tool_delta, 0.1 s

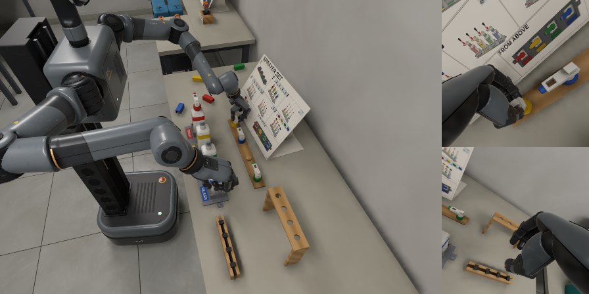R -11 636 402, 0 100 0, 100 0 7, 28, tips 16 24 123, 26 69 124, 6 69 124, -13 40 66. L 74 906 949, -31 95 -7, -92 -32 -24, 13, tips 17 -33 123, 25 -62 124, 6 -63 124, -13 -41 60. Base. Camera 1720, 0 76 65, 100 0 0

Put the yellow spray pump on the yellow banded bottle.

R500500500500500500499t500500500i500500500m500500500r500500500 L501509482500501499487t503475489i499516494m500514494r500499497 B500500500
